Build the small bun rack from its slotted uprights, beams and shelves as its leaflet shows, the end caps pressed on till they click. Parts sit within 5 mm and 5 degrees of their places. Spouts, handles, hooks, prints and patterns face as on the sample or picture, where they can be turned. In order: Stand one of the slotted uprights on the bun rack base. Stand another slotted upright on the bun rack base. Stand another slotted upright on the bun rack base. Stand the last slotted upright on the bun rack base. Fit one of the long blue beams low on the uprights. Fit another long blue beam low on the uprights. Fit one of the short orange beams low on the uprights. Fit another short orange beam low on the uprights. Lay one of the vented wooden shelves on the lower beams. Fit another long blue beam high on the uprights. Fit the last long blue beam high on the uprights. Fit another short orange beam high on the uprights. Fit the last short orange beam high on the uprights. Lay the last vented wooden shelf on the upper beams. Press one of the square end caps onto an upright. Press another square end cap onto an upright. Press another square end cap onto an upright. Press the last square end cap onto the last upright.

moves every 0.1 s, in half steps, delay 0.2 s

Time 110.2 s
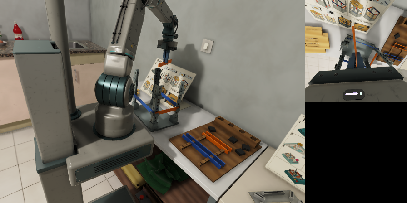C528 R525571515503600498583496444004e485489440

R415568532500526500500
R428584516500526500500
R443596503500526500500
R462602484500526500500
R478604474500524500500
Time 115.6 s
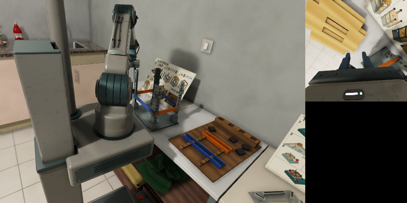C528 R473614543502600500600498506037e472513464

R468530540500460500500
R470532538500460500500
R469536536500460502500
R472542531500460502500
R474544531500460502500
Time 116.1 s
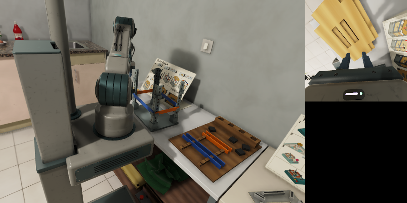C528 R465621552501600500592499538037e471526471

R476546528500460500500
R479550523500460500500
R485550516500462500500
R490546509500468502500
R495536505500476502500
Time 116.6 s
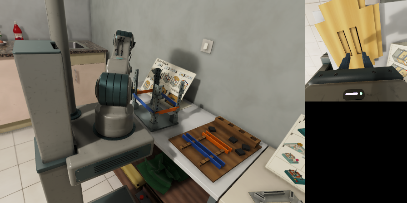C528 R459635558500600500571500570037e470542477

R498528502500484500500
R500516500500492500500
hold
R500500500
hold
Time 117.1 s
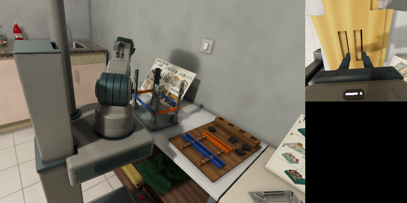C528 R459640559500600500564500577037e470547478

hold
hold
R496508491
R492518483500502500500
R492524483
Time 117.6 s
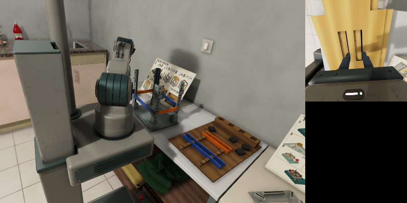C528 R458641558500600500564500577037e470547478

R493524489
R497522495e491506498
R500516498
R500508498
hold
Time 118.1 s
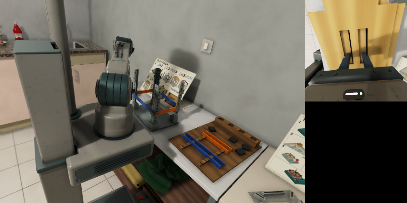C528 R457646556500600500564500576037e468547478

R500500500500500502463
hold
R502500500500500500500
hold
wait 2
R500482500
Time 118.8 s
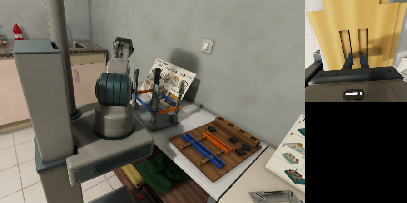C528 R457646556499600500565500576021e469547478

R500458500
R502426498
R507406494
R515392493500504500500
R520388489500506500500
R527388484500506500500
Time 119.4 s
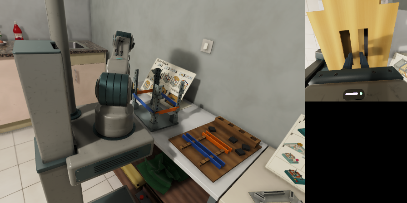C528 R458631555500600500565500576021e470534474

R534390480500506500500
R543396474500508500500
R549400470500508500500
R555404463498506500500
R562410459498506500500
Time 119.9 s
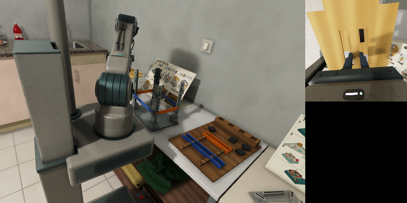C528 R466603551500600500569500572021e475515465

R567418454500508500500
R570424449500508500500
R571430441500508500500
R574436436500508500500
R574444430500506500500e518446436
